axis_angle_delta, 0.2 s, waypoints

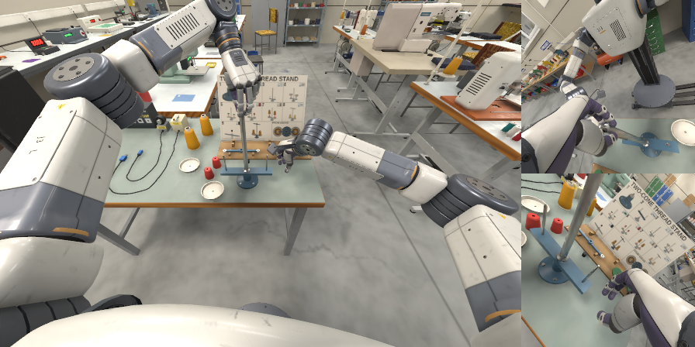R 586 -9 101, 0 0 -100, 90 43 0, 28, tips 15 25 124, 24 69 126, 6 68 125, -10 40 66, -21 39 60. L 577 135 313, 1 -1 -100, 76 65 0, 9, tips 16 -34 123, 25 -57 126, 6 -58 126, -10 -42 56, -22 -42 51. Camera 128 11 558, 66 10 -74, 15 -99 0

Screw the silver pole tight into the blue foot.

right position: 0.0 0.0 0.0; gripper: 2.8; thumb: 0.0 0.0 0.0; index: 0.0 0.0 0.0; middle: 0.0 0.0 0.0; ring: 0.0 0.0 0.0; little: 0.0 0.0 -0.1
left position: 0.1 0.1 0.0; rotation: 0.02 0.03 1.00 17.0; gripper: 1.6; thumb: 0.0 0.5 0.1; index: 0.0 -0.3 0.0; middle: 0.0 -0.4 0.0; ring: 0.0 0.0 0.1; little: 0.0 0.0 0.0
